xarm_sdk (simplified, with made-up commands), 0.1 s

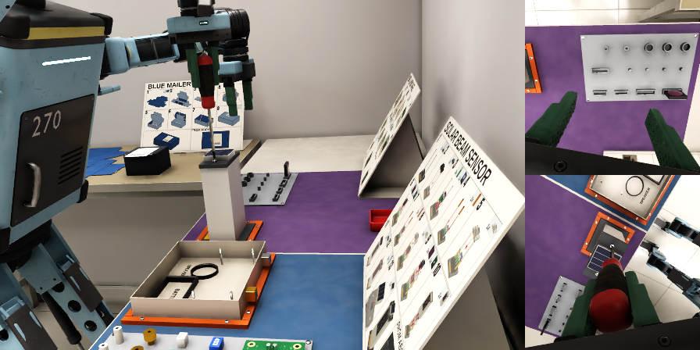R 418 22 346, -1 1 -100, -76 -64 0, 29. L 408 323 243, 1 1 -100, 25 97 1, 76. Base. Camera 723 -927 428, -21 94 -28, 98 19 -9
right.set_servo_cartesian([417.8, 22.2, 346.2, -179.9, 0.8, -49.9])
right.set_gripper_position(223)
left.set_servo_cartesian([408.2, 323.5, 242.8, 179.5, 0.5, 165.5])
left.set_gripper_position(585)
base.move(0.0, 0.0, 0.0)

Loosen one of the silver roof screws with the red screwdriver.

right.set_servo_cartesian([418.7, 22.4, 342.2, -179.9, 0.8, -49.9])
right.set_gripper_position(2)
left.set_servo_cartesian([408.2, 323.5, 242.9, 179.5, 0.5, 165.5])
